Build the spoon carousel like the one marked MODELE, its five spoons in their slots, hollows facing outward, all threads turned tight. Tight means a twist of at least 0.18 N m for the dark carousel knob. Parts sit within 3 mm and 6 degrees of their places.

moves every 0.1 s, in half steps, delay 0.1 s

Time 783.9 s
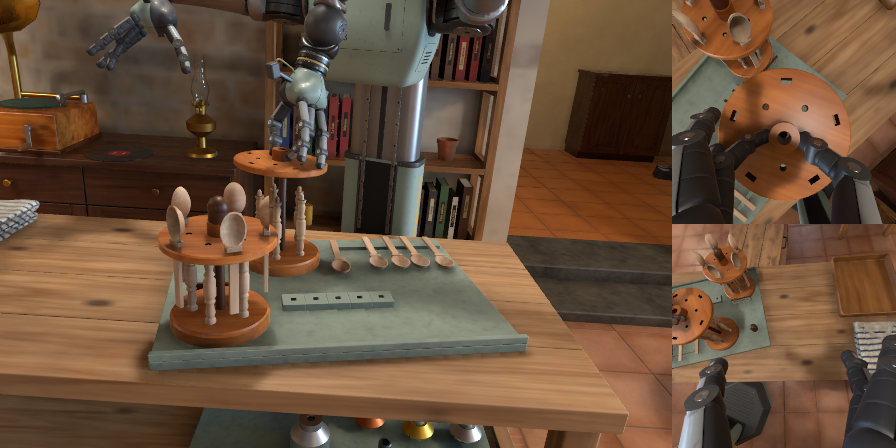C520 R406527527501582443400500498126t500424645i523603629m500574647r477603629e380483636 L477557491472592472430501572027t500523644i523422645m500479647r477421645e563465493

L504500504501500494500
L504500504501500494500
L504502504
L504506502
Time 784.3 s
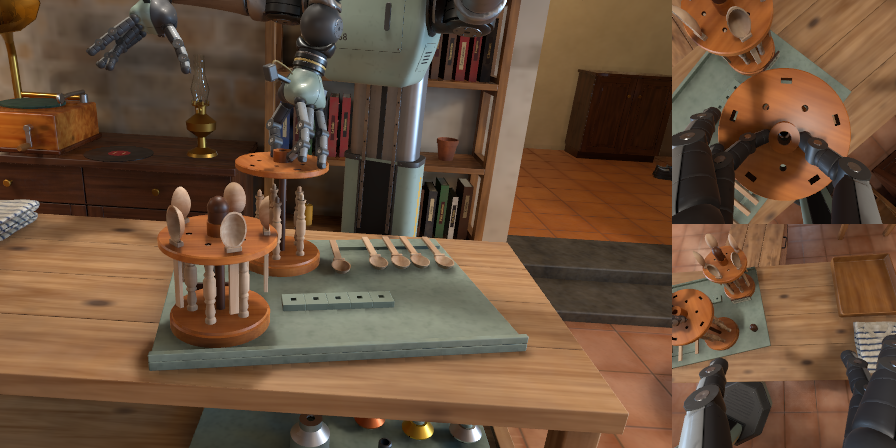C520 R405527527501582443400500498126t500424645i523603629m500574647r477603629e380483636 L478558491476593472430504572027t500523644i523422645m500479647r477421645e560465494

L504508502
L502508502
L502506502
L502506502
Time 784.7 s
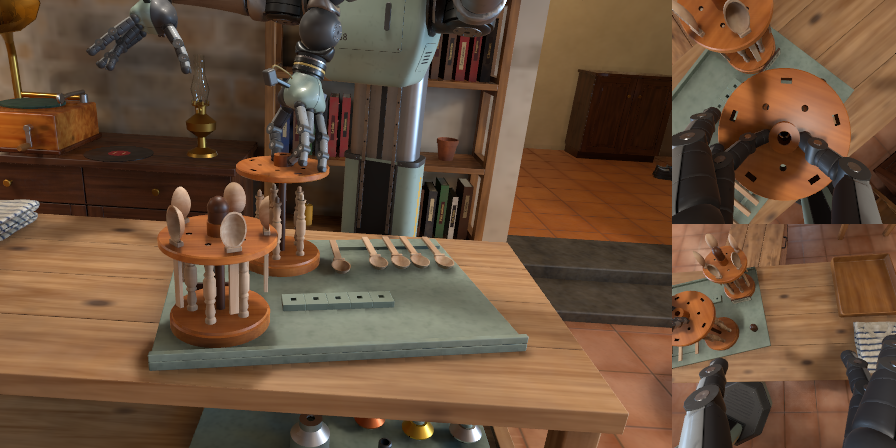C520 R406527527501582443400500498126t500424645i523603629m500574647r477603629e380483636 L478560491477593472430504572027t500523644i523422645m500479647r477421645e560466493

L502508502
L502508502500500500500
L502508502
L502508504
